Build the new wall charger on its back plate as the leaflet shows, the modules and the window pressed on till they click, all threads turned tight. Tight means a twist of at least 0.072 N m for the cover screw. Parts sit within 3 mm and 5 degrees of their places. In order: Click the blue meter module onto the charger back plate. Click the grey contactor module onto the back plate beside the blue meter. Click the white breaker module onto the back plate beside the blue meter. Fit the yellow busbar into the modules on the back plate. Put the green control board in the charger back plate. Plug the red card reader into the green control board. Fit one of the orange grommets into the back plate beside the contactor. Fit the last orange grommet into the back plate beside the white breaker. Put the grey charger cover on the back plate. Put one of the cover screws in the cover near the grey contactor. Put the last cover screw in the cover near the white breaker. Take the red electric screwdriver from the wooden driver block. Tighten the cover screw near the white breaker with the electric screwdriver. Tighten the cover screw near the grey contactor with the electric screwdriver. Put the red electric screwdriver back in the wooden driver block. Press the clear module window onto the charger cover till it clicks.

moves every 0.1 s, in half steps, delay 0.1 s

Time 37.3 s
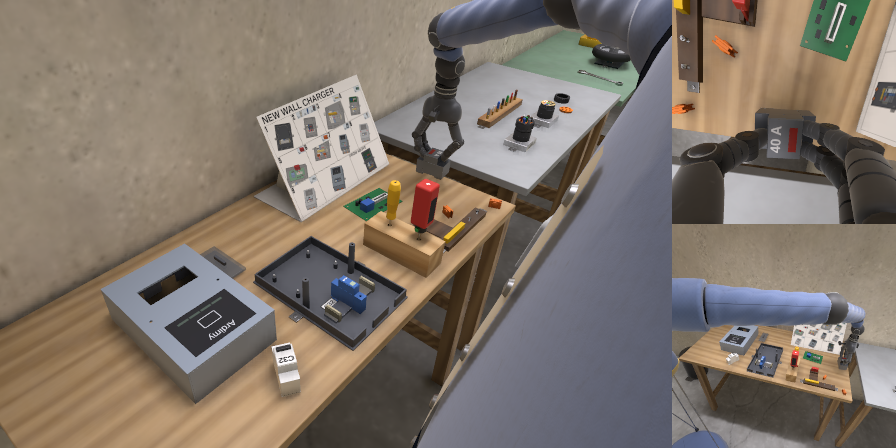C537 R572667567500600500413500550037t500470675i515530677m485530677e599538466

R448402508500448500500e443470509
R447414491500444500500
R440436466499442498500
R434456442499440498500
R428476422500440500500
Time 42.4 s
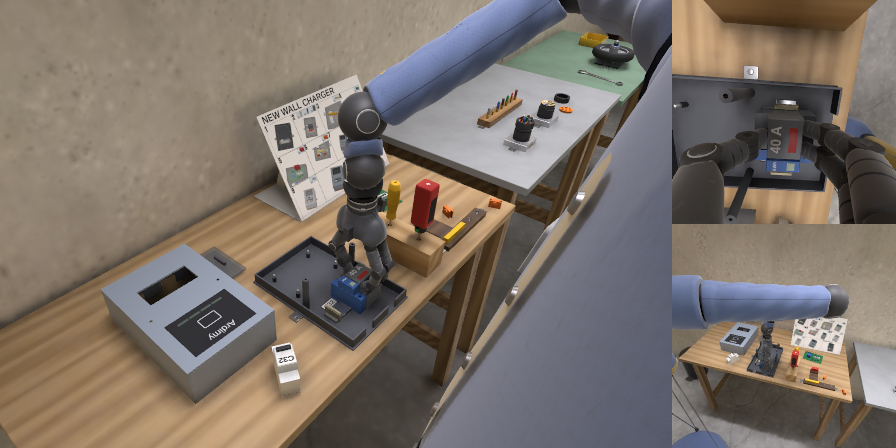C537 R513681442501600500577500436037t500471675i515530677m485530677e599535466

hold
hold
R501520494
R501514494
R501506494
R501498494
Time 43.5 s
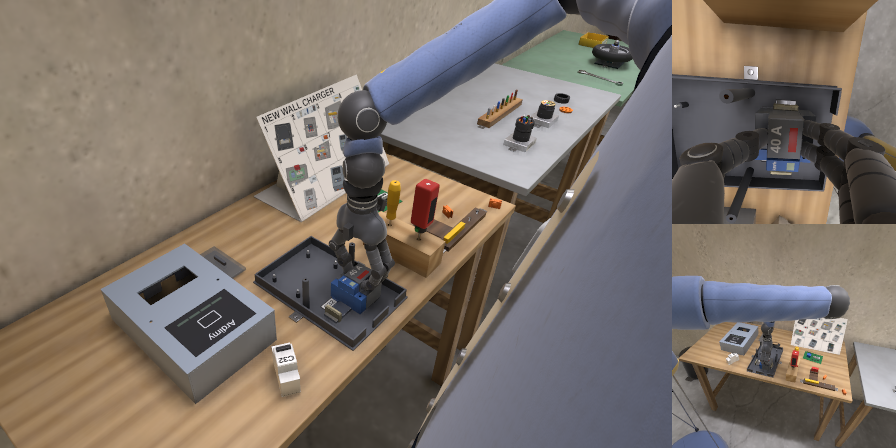C537 R513680442501600500577499436037t500470675i515530677m485530677e600535466

hold
R499492496t500517495i500487497m500487497
Rt500501500i500500501m500500501
Rt500499500i500501500m500501500
Rt500498500i500503500m500503500
Rt500497499i500503499m500503499
Rt500494500i500506500m500507500
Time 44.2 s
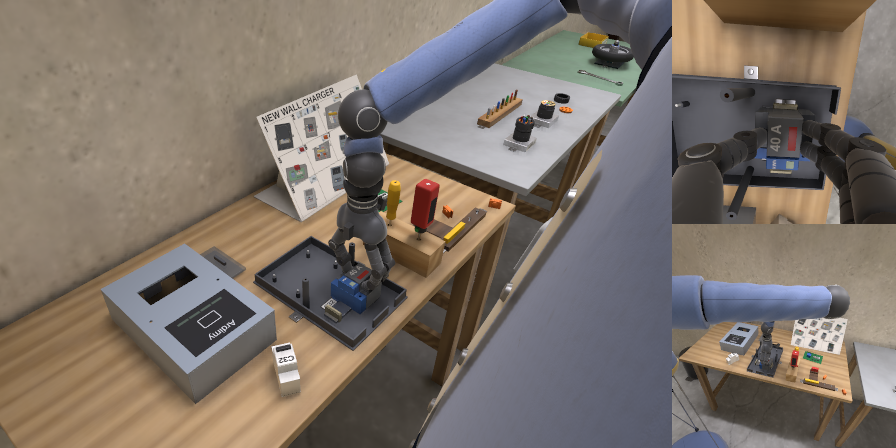C537 R513680442501600500577499436044t500467676i515533678m485533678e600535466

Rt500493500m500505500
Ri500504500
Rm500502500
hold
R500494497i500501500
R500488497
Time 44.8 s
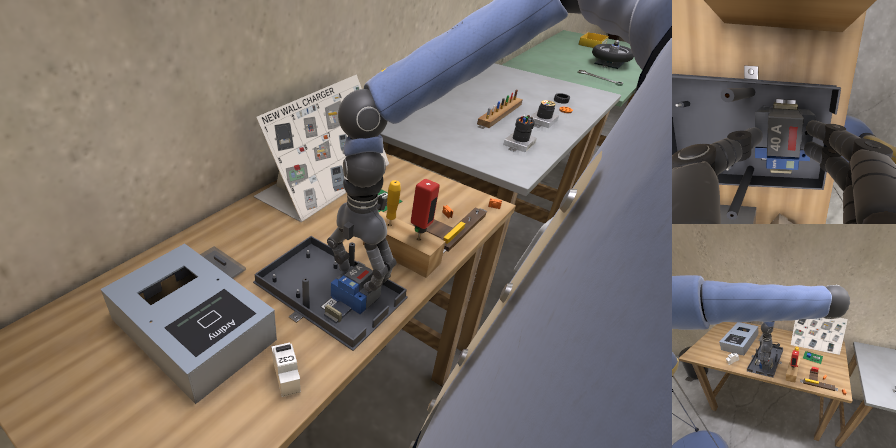C537 R513679442501600500577499436056t500460676i515538678m485539678e600535466

R499476496
R500460497
R500444497
R500434497e519470498
R500436497
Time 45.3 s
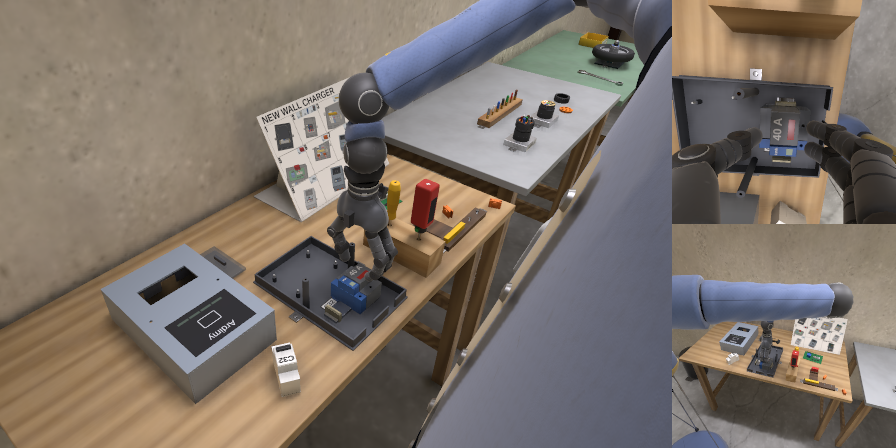C537 R513670442500600500577500436056t500460676i515539678m485539678e603532466

R500452497
R499472496
R500488497
hold
hold
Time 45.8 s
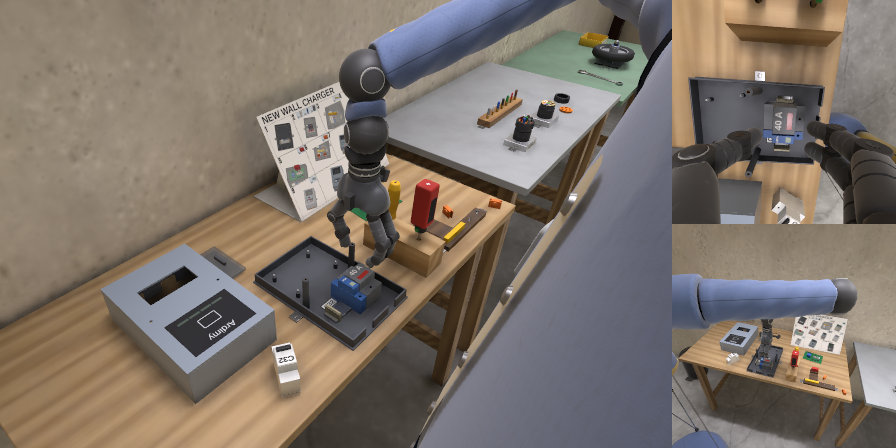C537 R513662442501600500577499436056t500460676i515539678m485539678e606527466

hold
R494496487500504500500t500496500i500504500m500504500
R486496473500508500500
R471496454500512500500
R458498434500518500500e439502510
R446498412500524500500t500499501
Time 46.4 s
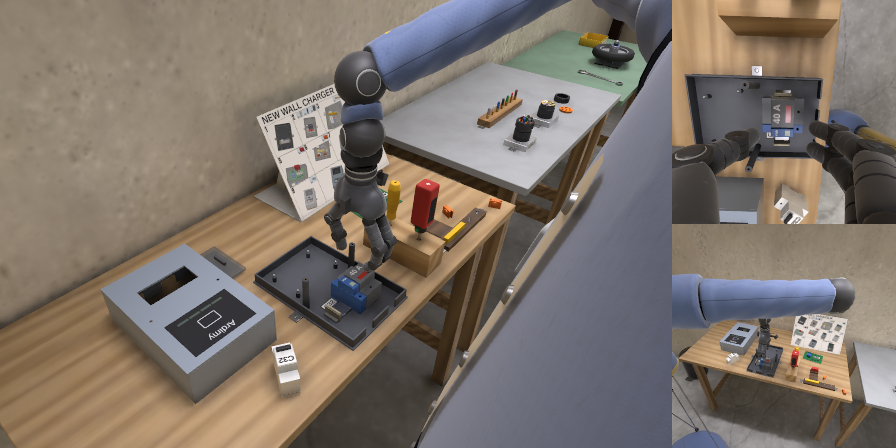C537 R509662436501600500573499431063t500457676i515542678m485542678e597528467

R438496399500526500500
R436496393500528500500e395516506
R437498391500530500500e387512502
R436498393501530502500e382514496
R437500394501528502500e383520490
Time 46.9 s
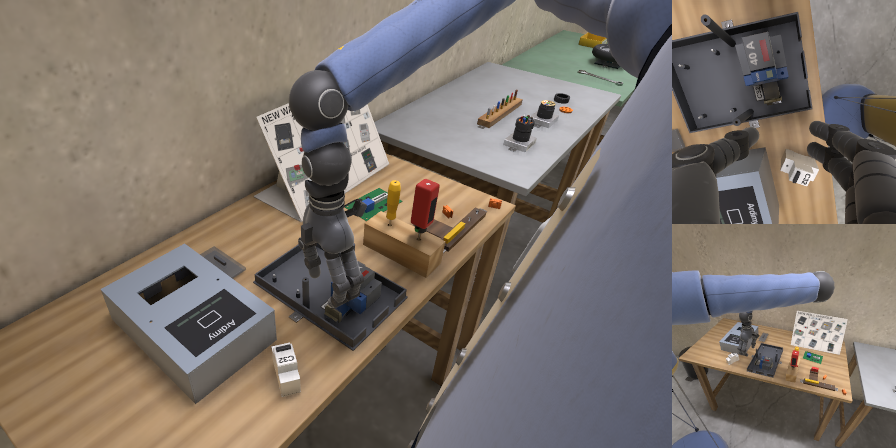C537 R493662410501600500553500415064t500456677i515542678m485542678e566531468

R441508399498528501500e387524482
R447518410498526501500
R457524429500520500500
R472530451500514500500
R486528473498508501500
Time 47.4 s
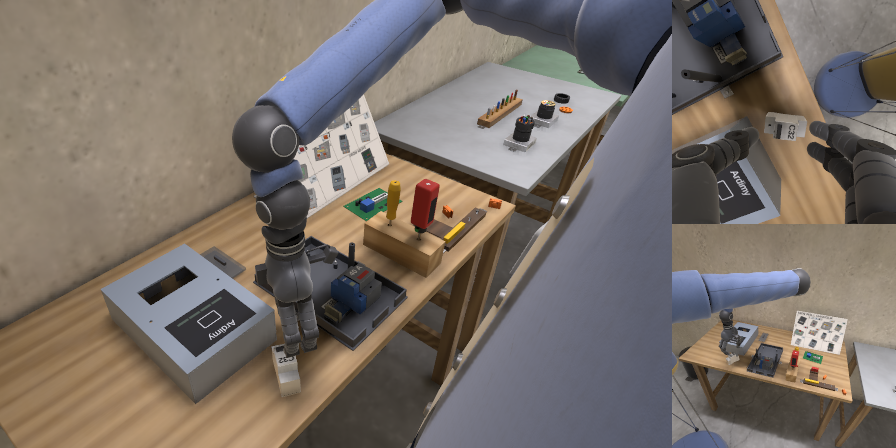C537 R480666389501600500534500406064t500456677i515542678m485542678e543536463

R497520487
R501508494
hold
hold
R498502501
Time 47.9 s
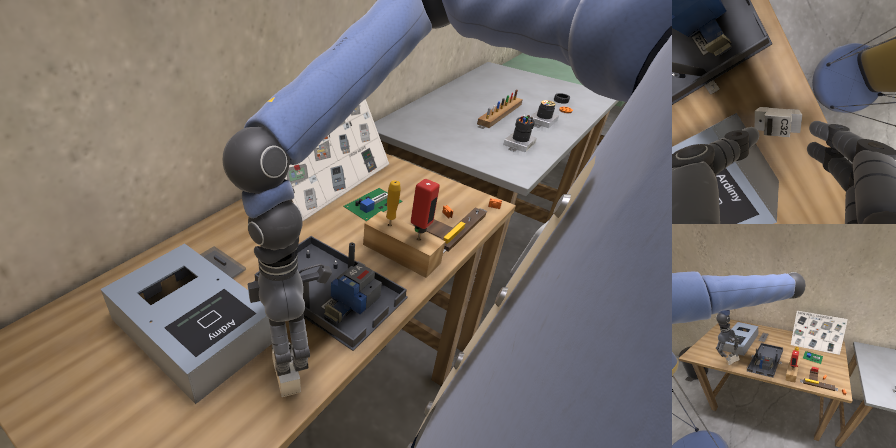C537 R478671385500600500531500405064t500456677i515542678m485542678e539541462

R497508505500502500500
R499516508
R499524508
R499530506
R498532501
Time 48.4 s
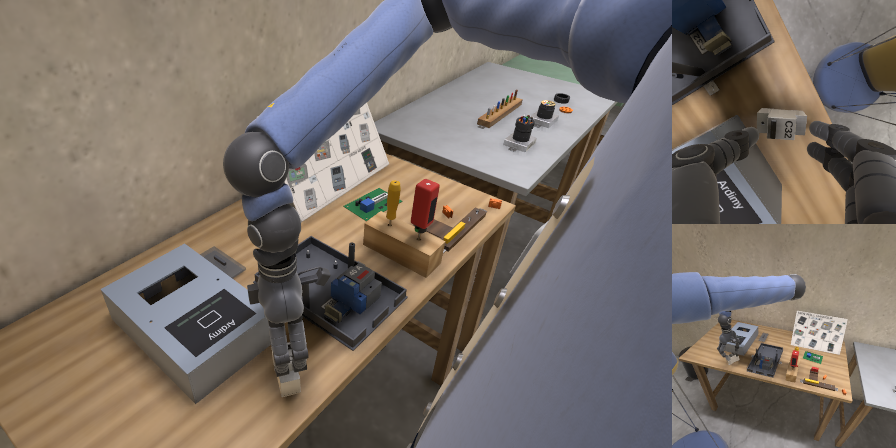C537 R477675387500600499530499405064t500456677i515542678m485542678e540544462

R500528497e499516496
R502520496
R500512497
R500508497
hold
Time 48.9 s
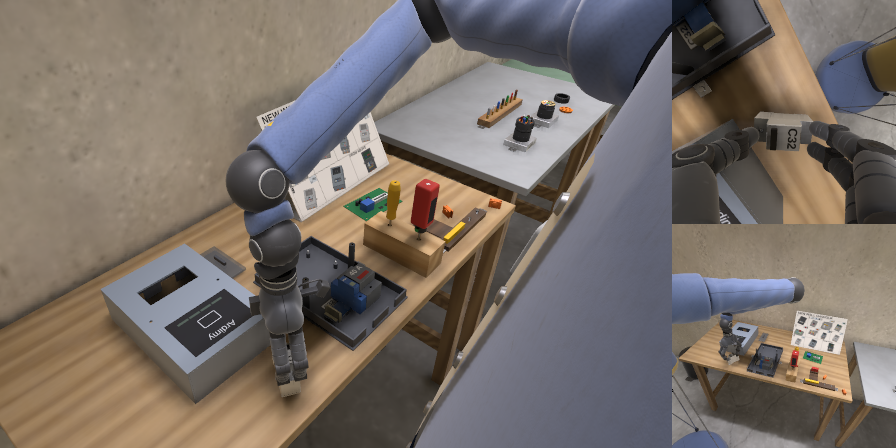C537 R477681388500600499530499405064t500456677i515542678m485542678e540547461

hold
hold
Rt500509500i500492501m500492501
Rt500512500i500488501m500488501
Rt500512500i500488500m500488500
Rt500504499i500497499m500497499
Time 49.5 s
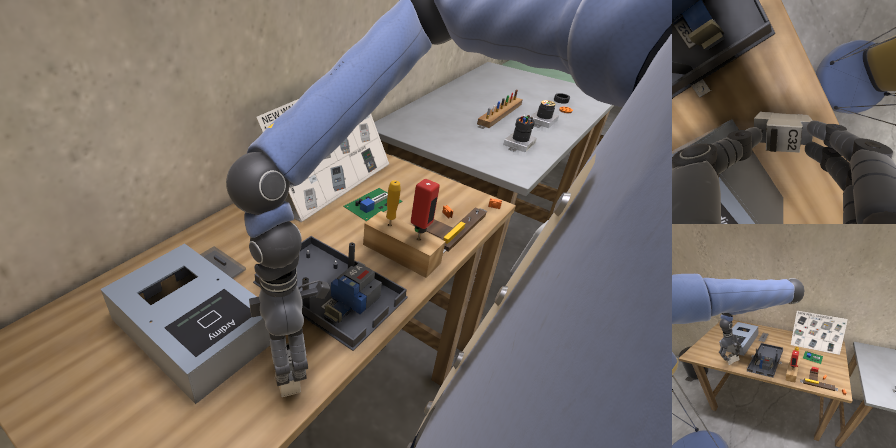C537 R477682388500600499530499405048t500464677i515535679m485535679e540547461

Rt500515496i500489497m500489497
Rt500526490i500481494m500481494
Rt500534485i500473491m500474491
Rt500532486
R502494496i500473491m500473491
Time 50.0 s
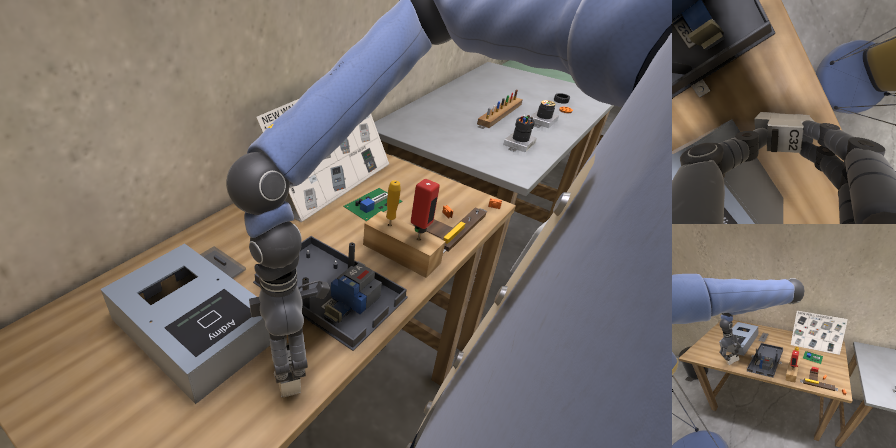C537 R477682388500600499530499405038t500471675i515531677m485531677e540547461

hold
R500488497
R500482497502502499500
R503468495502510499500
R509452493500522500500
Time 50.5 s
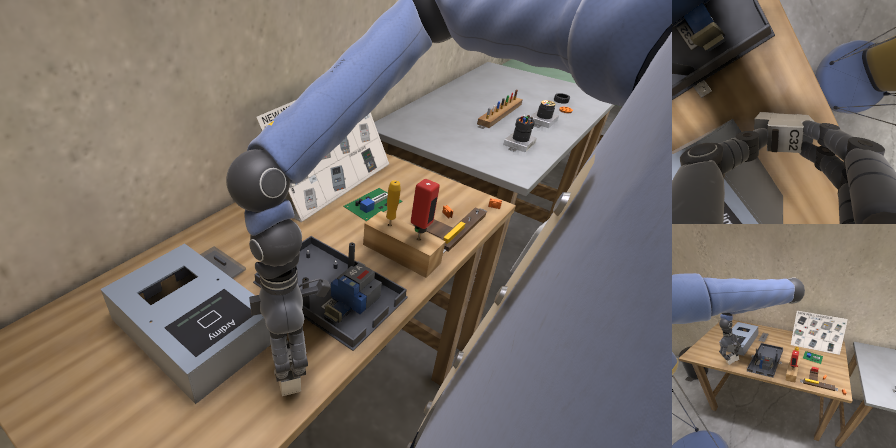C537 R478680387500600500529500404037t500471675i515530677m485530677e540546462

R516434488501538502500
R520420484500552500500e520458510
R523408484500562500500e520446510
R520402484502568499500
R520404490502570499500
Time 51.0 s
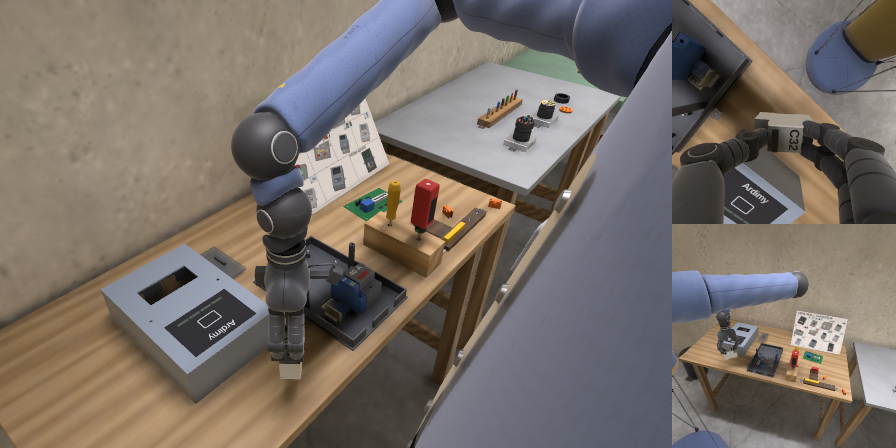C537 R482661385499600500487500401037t500471675i515530677m485530677e544534464

R521412501499572498500
R528430519499572498500
R537450537499572498500e564428510
R543468555500572500500e585436512
R546482568500572500500e611476512
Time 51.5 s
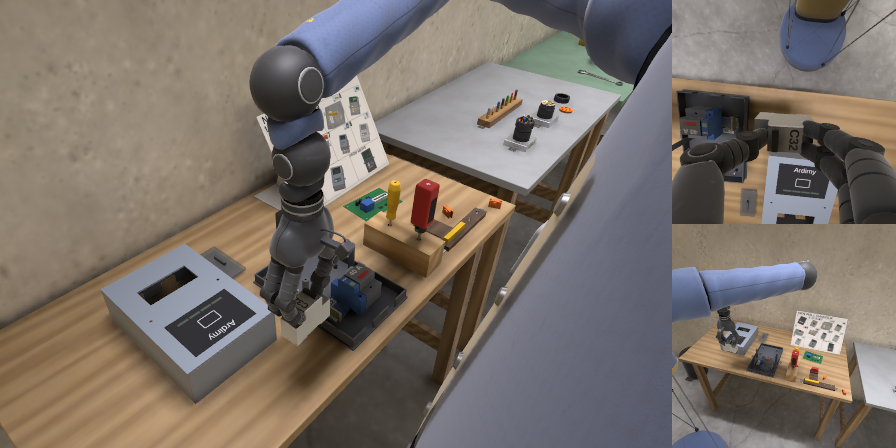C537 R489644388500600500434500425037t500471675i515530677m485530677e553523466

R551494577499572498500e628502511
R548496584500570497500
R547498585502570499500
R544500585502572499500
R535504580502572499500e600508495
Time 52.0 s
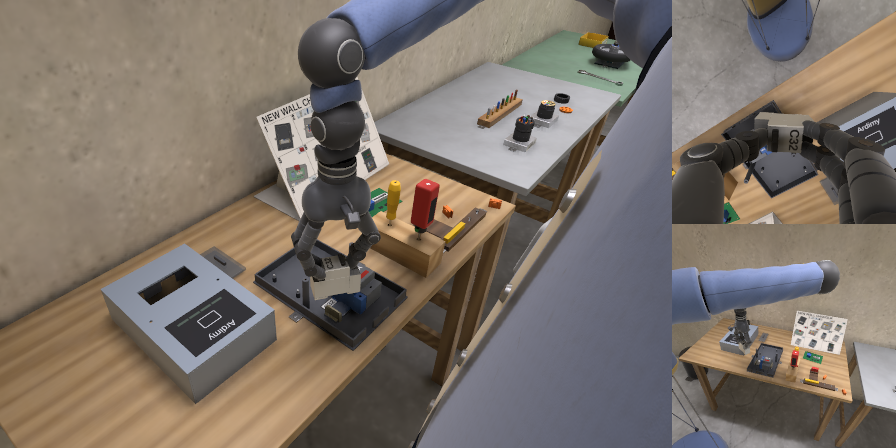C537 R502642412500600499401500487037t500471675i515530677m485530677e589521468

R524516570503570500500e573514493
R510536558503568500500e545522495
R498556542502566499500e514530499
R487564528502558499500e494532502
R484564515501546502500
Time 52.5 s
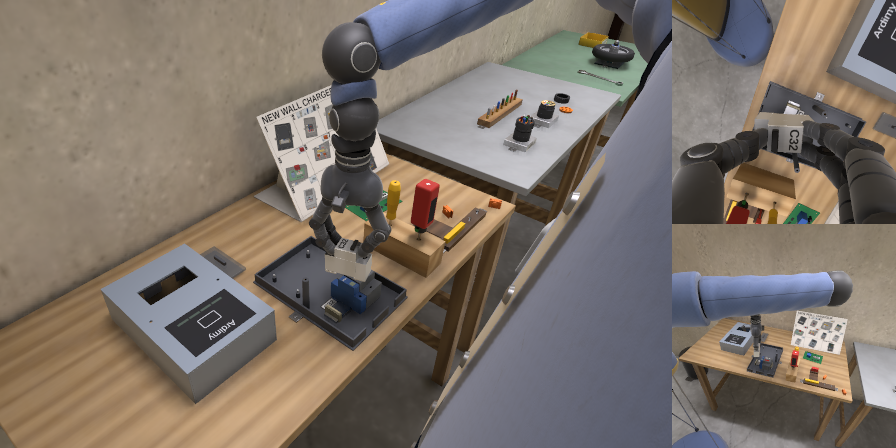C537 R506652428501600499412501548037t500471675i515530677m485530677e596526467

R489546506501530502500
R496532498501514502500
R498512497501504502500
R499502496
hold
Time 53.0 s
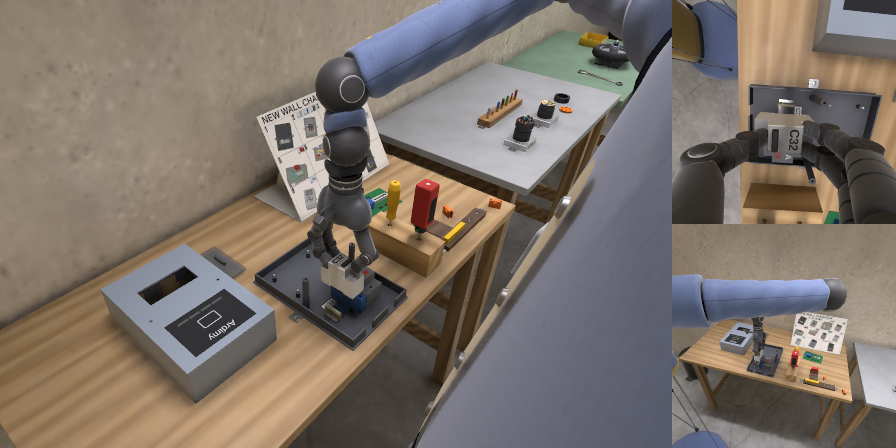C537 R504662430500600500423500564037t500471675i515530677m485530677e594531467

hold
hold
R500500497501500502500
R500506497501502504500
R500518497501500504500
R500528497502500503500
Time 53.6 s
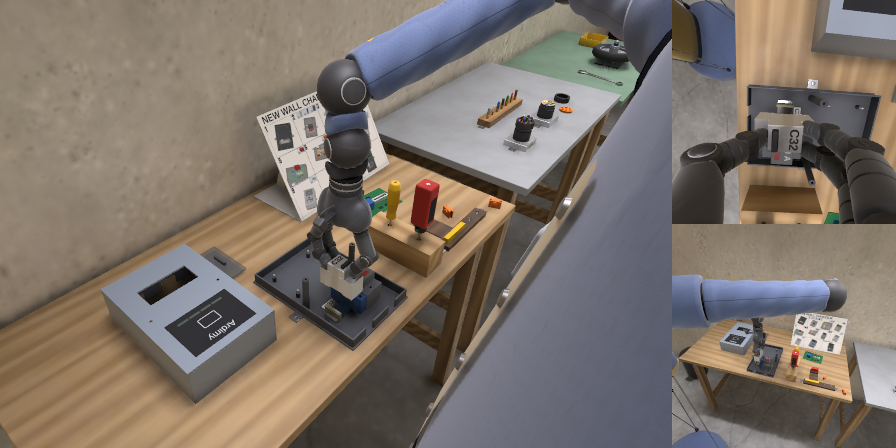C537 R504663430498600500423499564037t500471675i515530677m485530677e595532467

R499536496501500502500
R499538498
R500538497
R500536497
R502532496
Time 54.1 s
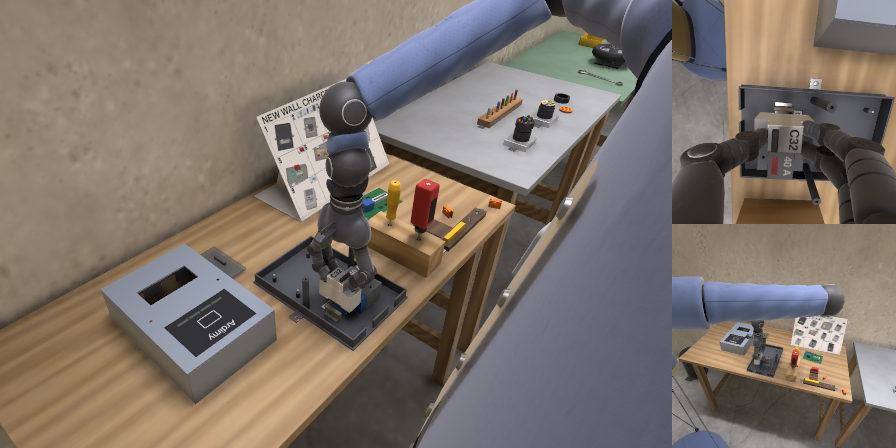C537 R503674430498600500423498564037t500471675i515530677m485530677e593538467

R500526497
R502522496
R500518497
R500516497
R500520497
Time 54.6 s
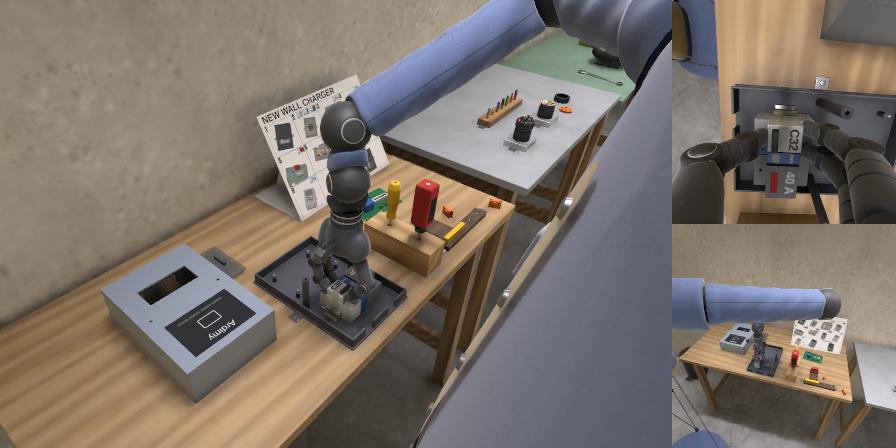C537 R504680430498600500423498564037t500471675i515530677m485530677e592541467

R500526497
R500528500
R502528499
hold
hold
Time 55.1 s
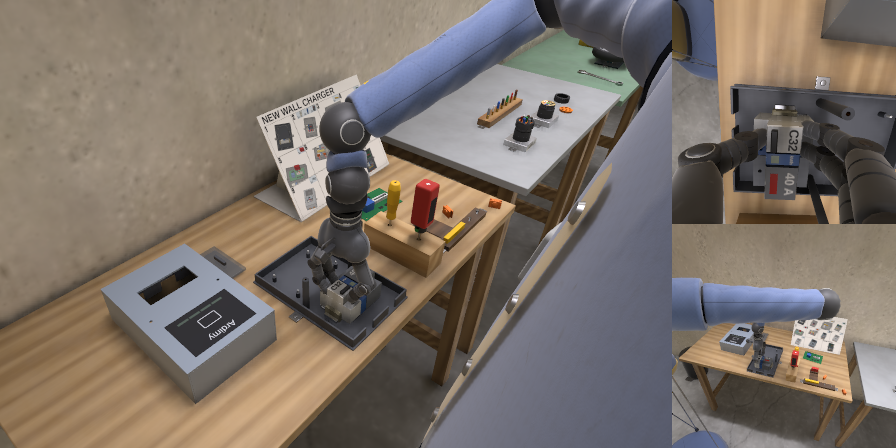C537 R503681430498600500423498564037t500470674i515530677m485530677e591541467

R500522497
R500516497t500533487i500475492m500475492
R502508496e504498499
R502500496e507494499
R500494497
R500490497
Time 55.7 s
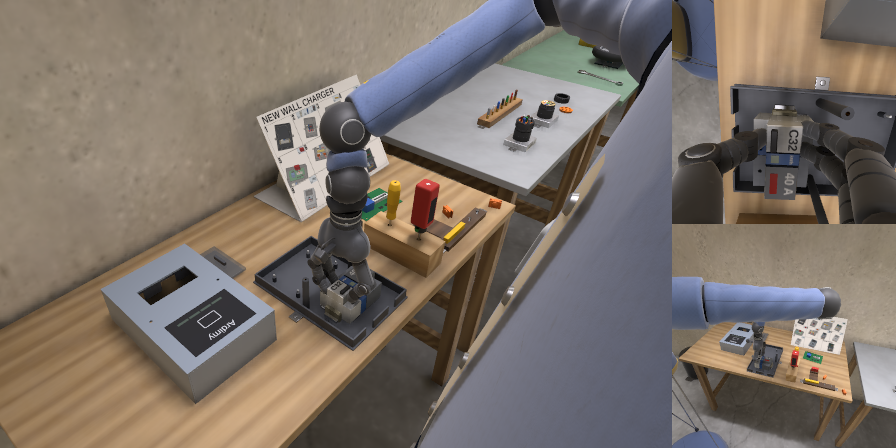C537 R503681430498600500423498564037t500470675i515530677m485529677e592540467

hold
R500490497
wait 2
R500492497t500517495i500487497m500487497
Rt500499500i500499500m500499500
Rt500499500i500501500m500501500
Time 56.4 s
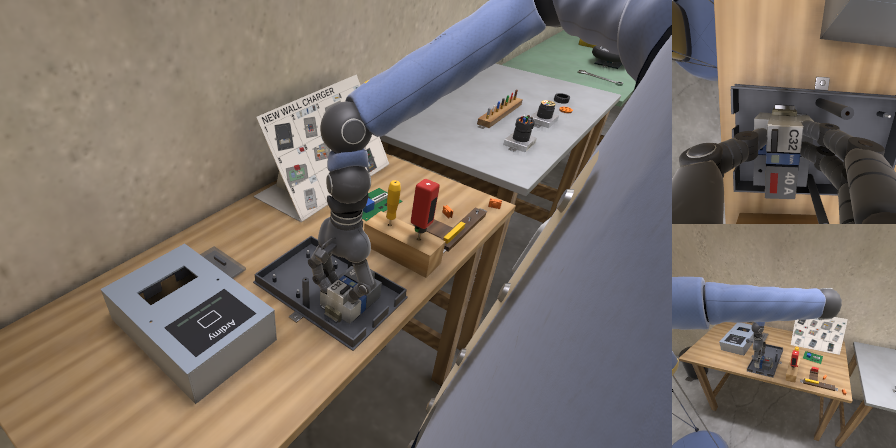C537 R504680430497600501423497564039t500469676i515531678m485530677e592540467

Rt500498500i500502500m500502500
Rt500497499i500503499m500503499
Rt500494500i500506500m500506500
Rt500493500i500506500m500506500
Rt500495501m500505501
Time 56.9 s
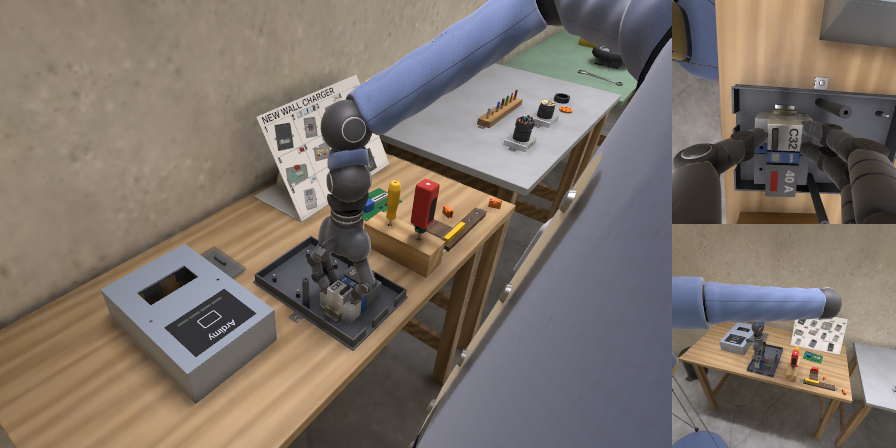C537 R504680430497600500423498564051t500462676i515536678m485536677e592540467

hold
hold
R500494497
R500488497
R500476497
R500460497
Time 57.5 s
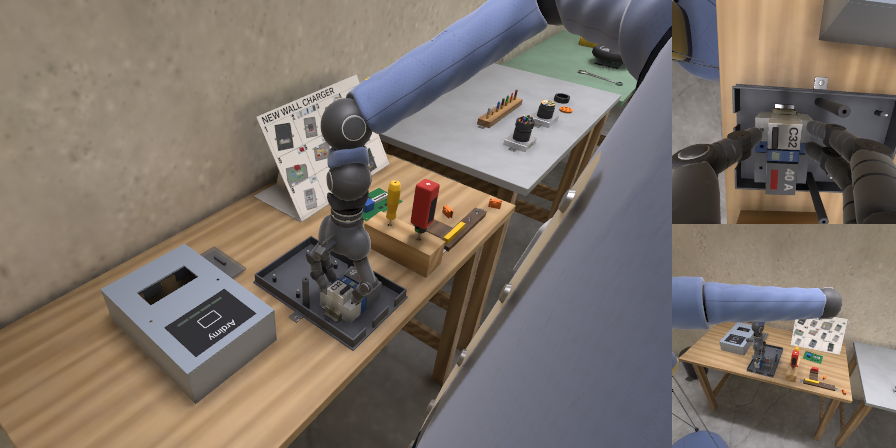C537 R504678430497600500423498564056t500460676i515538678m485539678e593540467

R500444497
R500432497
R499436496e516470500
R498452497
R500472497
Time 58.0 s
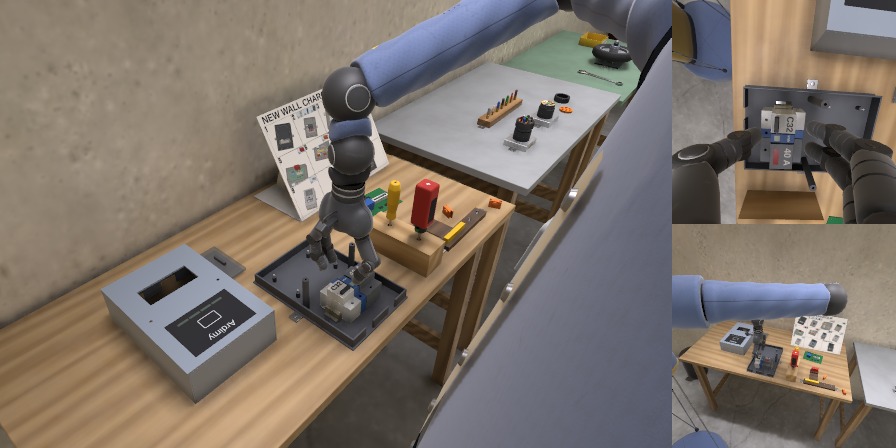C537 R504663430497600501423497564056t500460676i515538678m485539678e597533467

R500488497
hold
hold
hold
hold
R497490505498502501500t500495500i500505500m500505500
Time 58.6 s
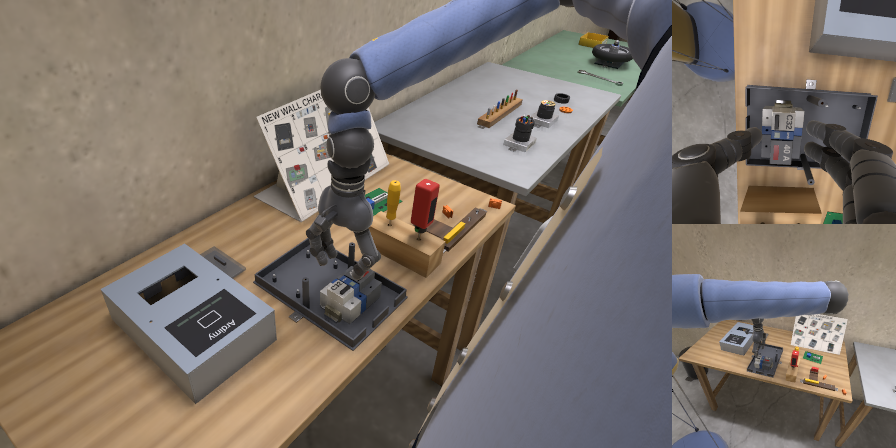C537 R504662430497600500423498564056t500460676i515538678m485539678e597532467

R494482518495504504500t500487500i500513500m500513500
R488470537492506506500t500479500i500521500m500521500
R482458555490508510500t500478500i500523500m500523500
R476446573486512514500
R473436585482514516500t500492500e563482489
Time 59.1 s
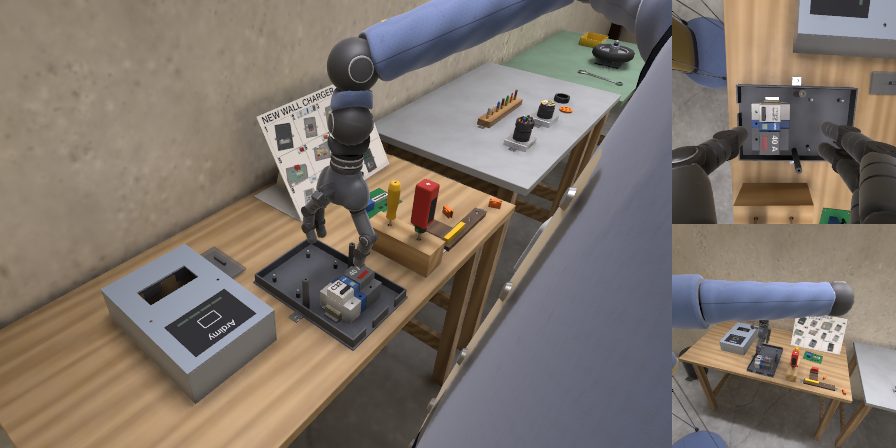C537 R499654442490599493428498569104t500436676i515562678m485563678e607530465

R475428588479516519500e564480488
R480424587480516520500m500501500
R492426587480518523500
R507440586480520526500
R525454590479522529500
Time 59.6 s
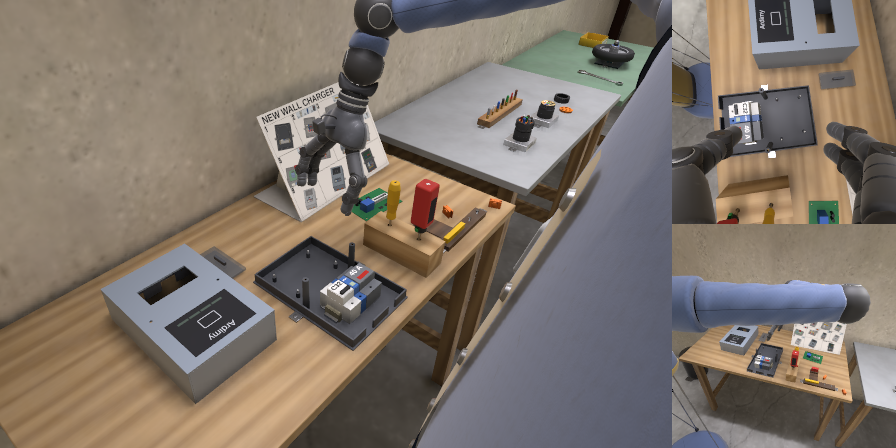C537 R496636466470593478439499580110t500433677i515565678m485566678e624526460

R540470593479522532500
R555486596479524532500
R567496595480524533500
R576502587483526534500
R584502581488528533500
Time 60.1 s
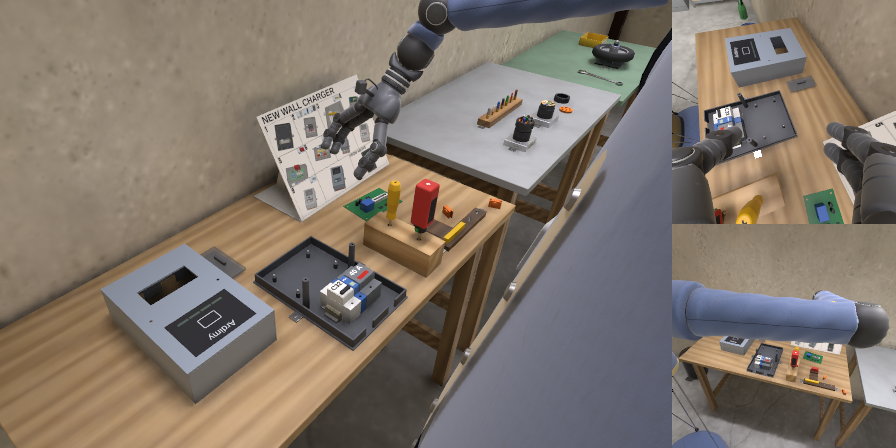C537 R509632491441575472457500590110t500433677i515565678m485566678e646530451

R591500571493534526500
R597500561498538520500
R602502549503542510500
R605508540507546505500e585498433
R600520523507546502500
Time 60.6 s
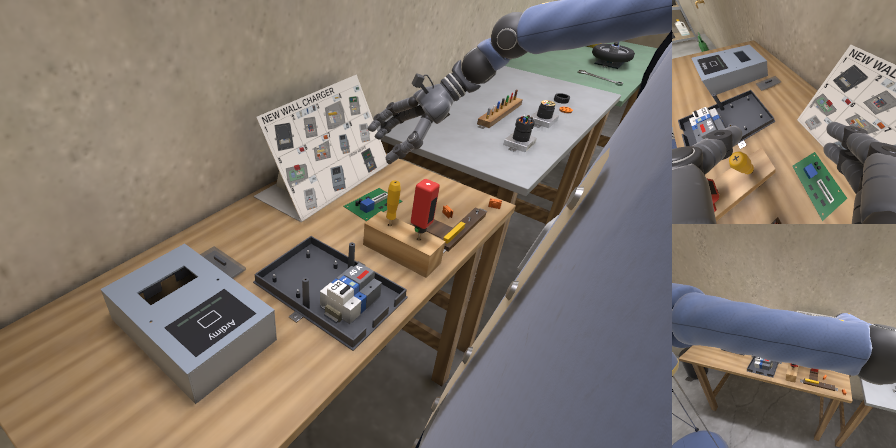C537 R534633507424565494489497599110t500433677i515565678m485566678e669529435

R595538511506546501500
R591558492504544499500
R580572478504542499500
R576578468504540499500e535502460
R579578458504538499500e530502464
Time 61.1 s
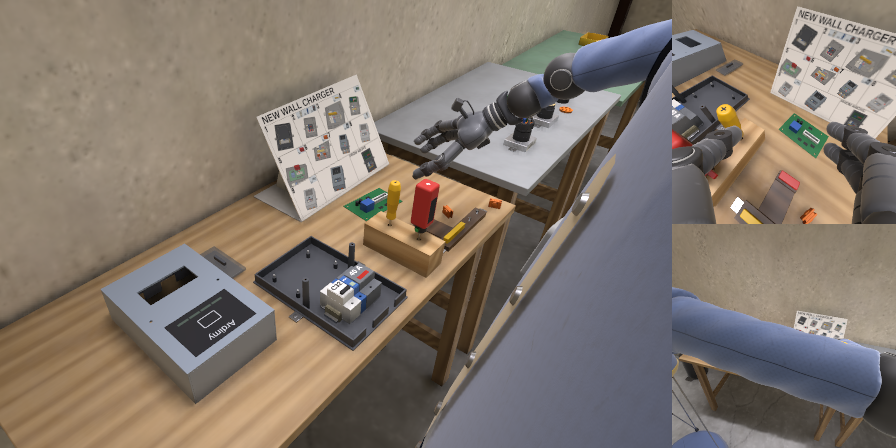C537 R557649507428565525527493596110t500433677i515565678m485566678e684528421

R581572451504534499500e527500466
R582568448504532499500e522498473
R573566447504528499500e514504482
R563560453504522499500
R548552464502516499500
